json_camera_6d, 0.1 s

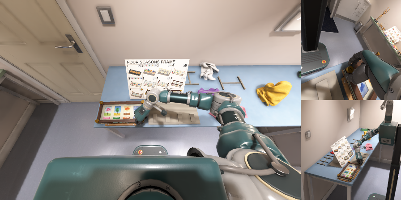R -50 135 679, 0 45 89, -76 58 -30, 29, tips 15 25 125, 23 69 125, 6 68 125, -10 40 66, -22 39 60. Base. Head 0 62. Camera 1496, 0 -47 -88
{"arm": {"position": [-0.050, 0.135, 0.679], "rotation": [0.648, 0.679, -0.345, -0.762, 0.577, -0.296], "gripper": 0.029, "thumb": [0.015, 0.025, 0.125], "index": [0.023, 0.069, 0.125], "middle": [0.006, 0.068, 0.125], "ring": [-0.010, 0.040, 0.066], "little": [-0.022, 0.039, 0.060]}, "base": [0.000, 0.000, 0.000], "head": [0.001, 1.081]}

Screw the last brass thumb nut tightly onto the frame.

{"arm": {"position": [-0.050, 0.135, 0.680], "rotation": [0.923, 0.342, -0.175, -0.384, 0.821, -0.422], "gripper": 0.029, "thumb": [0.015, 0.025, 0.125], "index": [0.023, 0.069, 0.125], "middle": [0.006, 0.069, 0.125], "ring": [-0.010, 0.040, 0.066], "little": [-0.021, 0.039, 0.060]}, "base": [0.000, 0.000, 0.000], "head": [0.000, 1.081]}
